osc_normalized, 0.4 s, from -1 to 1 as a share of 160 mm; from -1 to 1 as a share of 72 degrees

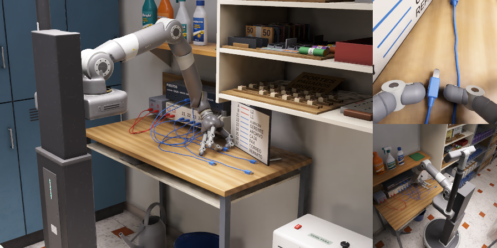R 620 -172 810, -5 -70 -71, -99 -5 12, 22, tips 0 -24 157, 30 124 157, 0 21 160, -30 125 157. Camera -932 -1673 1544, 63 72 -27, 75 -66 0

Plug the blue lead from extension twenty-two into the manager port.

[0.001, -0.002, 0.001, 0.000, 0.000, 0.000, 0.85, 0.000, 0.027, 0.005, 0.000, 0.000, 0.000, 0.000, -0.031, -0.001, 0.000, 0.000, 0.000]
